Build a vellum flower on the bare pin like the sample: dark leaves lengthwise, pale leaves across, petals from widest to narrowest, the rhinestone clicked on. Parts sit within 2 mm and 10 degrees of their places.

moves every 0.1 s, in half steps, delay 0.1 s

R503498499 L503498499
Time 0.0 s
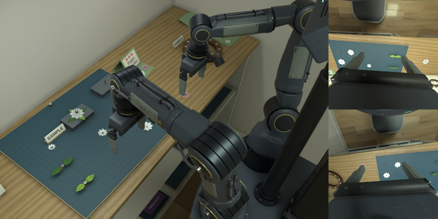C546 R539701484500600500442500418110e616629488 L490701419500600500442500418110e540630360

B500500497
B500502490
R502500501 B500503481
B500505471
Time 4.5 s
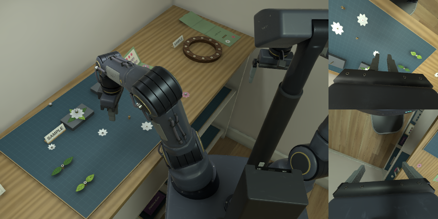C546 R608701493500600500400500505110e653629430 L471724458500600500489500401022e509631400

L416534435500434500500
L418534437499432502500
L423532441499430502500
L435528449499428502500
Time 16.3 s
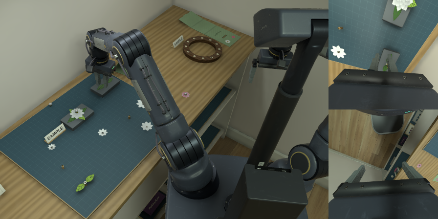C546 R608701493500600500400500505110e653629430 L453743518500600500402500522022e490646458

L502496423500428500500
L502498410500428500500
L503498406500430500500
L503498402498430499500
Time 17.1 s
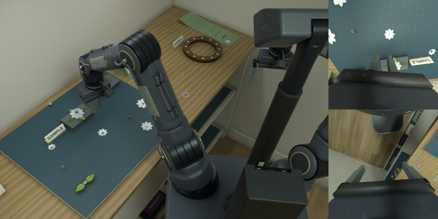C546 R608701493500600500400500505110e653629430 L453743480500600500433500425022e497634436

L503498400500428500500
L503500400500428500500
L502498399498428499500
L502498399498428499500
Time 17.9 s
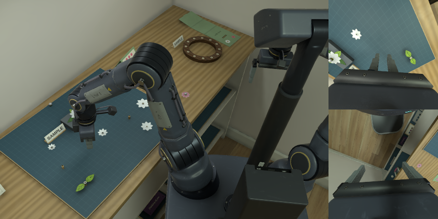C546 R608701493500600500400500505110e653629430 L453743439500600500533500406022e505629417

L502502444498432499500
L501502452498434499500
L501504458500444500500
L502504461500460500500
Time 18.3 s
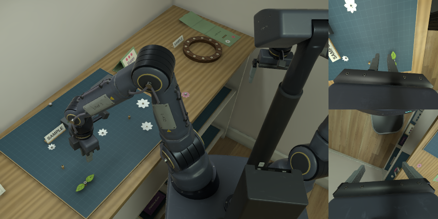C546 R608701493500600500400500505110e653629430 L453744428500600500574500433022e506629416

L502508456500478500500
L501512452
L502520450
L502526456
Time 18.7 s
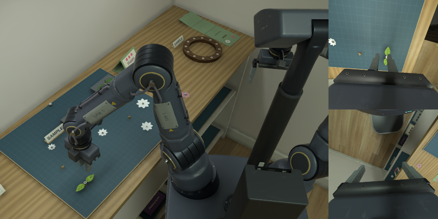C546 R608701493500600500400500505110e653629430 L453746419500600500583500444022e505629419

L501530471
L501530484
L501520492
hold
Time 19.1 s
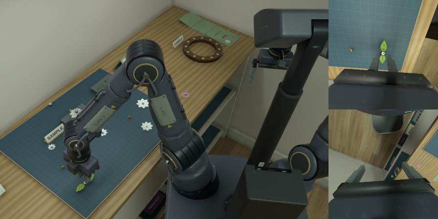C546 R608701493500600500400500505110e653629430 L453752413500600500583500444022e499632426

hold
hold
L502498501
hold
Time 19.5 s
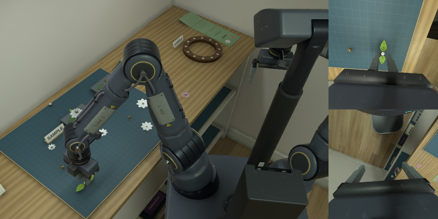C546 R608701493500600500400500505110e653629430 L453753413500600500583500444022e499632426

hold
hold
L502508501
L501516503
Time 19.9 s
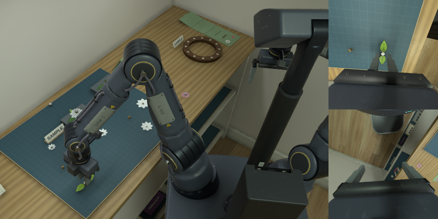C546 R608701493500600500400500505110e653629430 L453753413500600500583500444022e498632427

L501518503
L500514500
L501512498
L501512498
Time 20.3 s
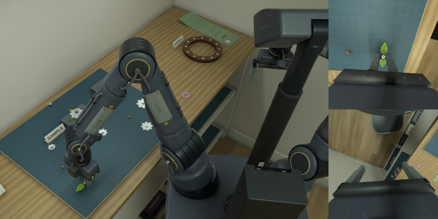C546 R608701493500600500400500505110e653629430 L453757414500600500583500444022e495634430

hold
hold
hold
L503498499500500500490
hold
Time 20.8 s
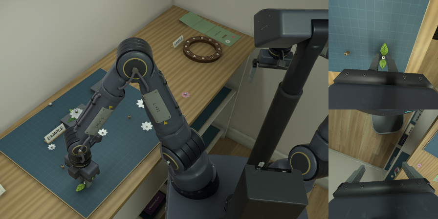C546 R608701493500600500400500505110e653629430 L453758414500600500583500444022e494635431

hold
hold
hold
hold
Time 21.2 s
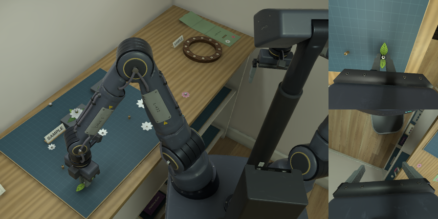C546 R608701493500600500400500505110e653629430 L453758414500600500583500444014e494635431

L501500498500500500497
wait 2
L502480501
L501460504
L501448521
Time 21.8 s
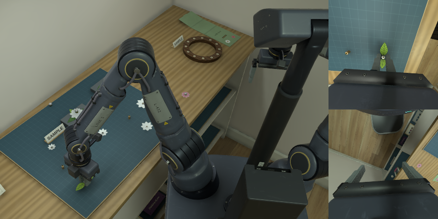C546 R608701493500600500400500505110e653629430 L453754414500600500583500444014e498632427

L502448539
L501456555
L500468563500506500500
L501480574500528500500
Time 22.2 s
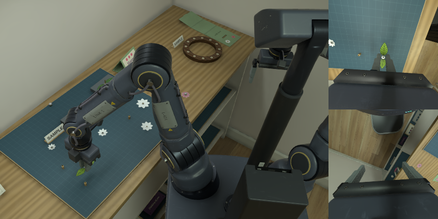C546 R608701493500600500400500505110e653629430 L453746423500600500582500443014e505629418

L499486586500552500500
L499492599500558500500
L499496605502550501500
L502498610502546501500
